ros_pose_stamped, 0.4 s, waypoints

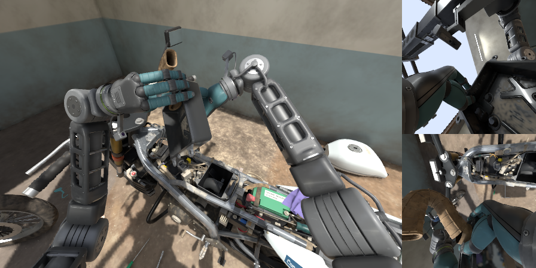R 563 141 1190, -58 80 17, 15 31 -94, 63, tips 16 11 124, 20 88 127, 4 90 125, -13 95 121. L 499 89 1271, 51 -86 1, 72 42 -55, 0, tips 19 -41 123, 23 -55 125, 4 -50 123, -11 -48 120. Base. Camera 237 14 1421, 70 12 -70, 16 -99 0
right_pose: {position: {x: 0.5629, y: 0.1407, z: 1.1899}, orientation: {x: -0.574, y: -0.291, z: 0.120, w: 0.756}}
right_gripper: {position: 0.0629}
right_thumb: {thumb_x: 0.0156, thumb_y: 0.0114, thumb_z: 0.1243}
right_index: {index_x: 0.0203, index_y: 0.0883, index_z: 0.1275}
right_middle: {middle_x: 0.0035, middle_y: 0.0902, middle_z: 0.1252}
right_ring: {ring_x: -0.0131, ring_y: 0.0948, ring_z: 0.1214}
left_pose: {position: {x: 0.4994, y: 0.0892, z: 1.2705}, orientation: {x: 0.160, y: 0.684, z: -0.516, w: 0.490}}
left_gripper: {position: 0.0000}
left_thumb: {thumb_x: 0.0188, thumb_y: -0.0413, thumb_z: 0.1226}
left_index: {index_x: 0.0228, index_y: -0.0555, index_z: 0.1253}
left_middle: {middle_x: 0.0044, middle_y: -0.0498, middle_z: 0.1227}
left_ring: {ring_x: -0.0114, ring_y: -0.0484, ring_z: 0.1200}
base: {forward: 0.0000, left: 0.0000, turn_left: 0.000}

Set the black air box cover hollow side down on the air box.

right_pose: {position: {x: 0.5677, y: 0.1394, z: 1.1919}, orientation: {x: -0.575, y: -0.291, z: 0.121, w: 0.755}}
right_gripper: {position: 0.0479}
right_thumb: {thumb_x: 0.0171, thumb_y: 0.0408, thumb_z: 0.1190}
right_index: {index_x: 0.0201, index_y: 0.0825, index_z: 0.1280}
right_middle: {middle_x: 0.0048, middle_y: 0.0746, middle_z: 0.1231}
right_ring: {ring_x: -0.0126, ring_y: 0.0883, ring_z: 0.1217}
left_pose: {position: {x: 0.5031, y: 0.0879, z: 1.2730}, orientation: {x: 0.163, y: 0.683, z: -0.515, w: 0.492}}
left_thumb: {thumb_x: 0.0118, thumb_y: -0.0633, thumb_z: 0.1116}
left_index: {index_x: 0.0192, index_y: -0.0349, index_z: 0.1155}
left_middle: {middle_x: 0.0044, middle_y: -0.0488, middle_z: 0.1227}
left_ring: {ring_x: -0.0119, ring_y: -0.0488, ring_z: 0.1200}
base: {forward: 0.0466, left: -0.0190, turn_left: 0.000}
